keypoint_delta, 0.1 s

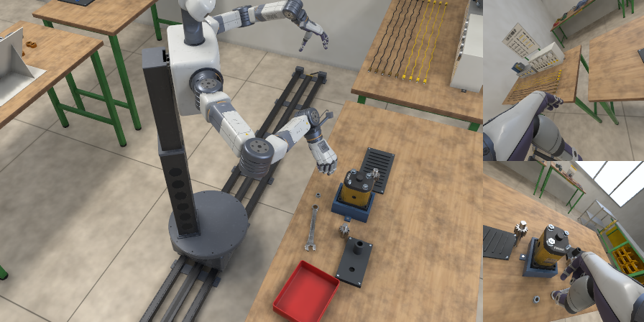R 281 1208 1085, 1 100 0, 61 0 -79, 12, tips 15 28 124, 15 67 125, 6 43 74, -10 40 66, -21 39 59. L 297 1074 1717, 0 100 0, -99 0 -17, 96, tips 15 12 123, 21 -106 124, 4 -106 125, -13 -107 122, -28 -104 102. Base. Camera 1372, -2 73 69, 100 3 0

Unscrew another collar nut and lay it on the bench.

R543468489508499510486499490t500500500i500499500m500500500r500500500l500500499 L500500500 B500500500
